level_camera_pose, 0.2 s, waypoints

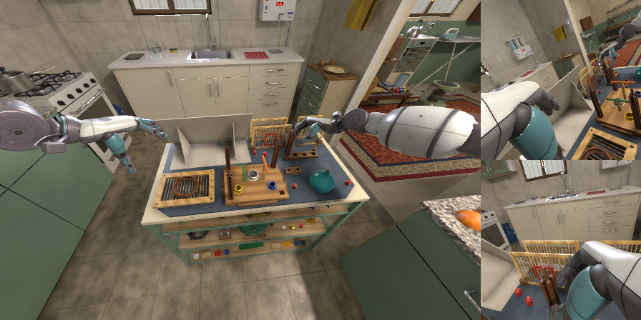R 271 486 620, -64 77 -8, -12 0 99, 34, tips 22 31 153, 30 85 154, 6 85 155. L -297 348 378, 26 95 14, -46 25 -85, 119, tips 21 14 152, 30 -130 154, 6 -130 154. Base. Head -14 46. Camera 628, 0 72 70, 100 0 0
R568622405436577492488500599034t500500500i500500500m500500500 L426587344526595514454525415119t500500500i500500500m500500500 B500500500 E500500

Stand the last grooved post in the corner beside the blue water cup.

R566625405436577492488500599034
